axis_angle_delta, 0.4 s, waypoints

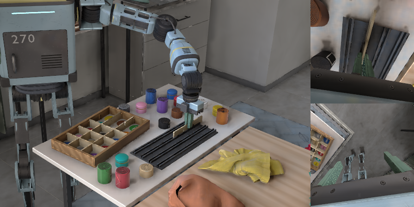R 385 -197 371, 0 0 -100, 0 -100 0, 110. L 409 603 34, 0 0 -100, 83 56 0, 4. Base. Camera 2035 0 1025, -86 24 -46, 25 97 3

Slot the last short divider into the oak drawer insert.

right position: 0.0 0.0 0.0
left position: 0.0 -0.1 1.6; rotation: -0.02 0.08 -1.00 0.3; gripper: 0.0
base: 0.0 0.0 0.0
